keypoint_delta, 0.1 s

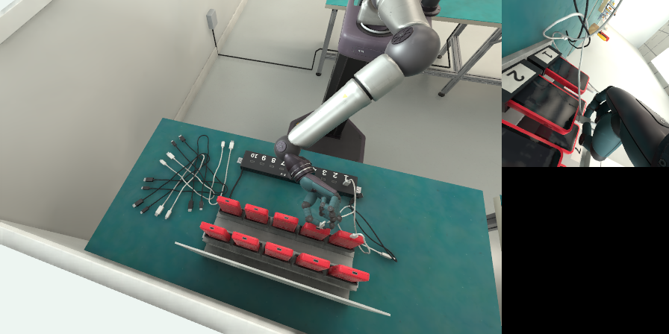R 144 593 122, -20 7 -98, 98 -2 -20, 0, tips 14 36 105, 19 56 108, 7 45 63, -10 43 56, -22 42 51. Base. Camera 754, -5 89 45, 100 6 0

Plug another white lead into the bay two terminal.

R498506501495498501503496498t506518490i504483488m500500500r500500500l500500500 B500500500
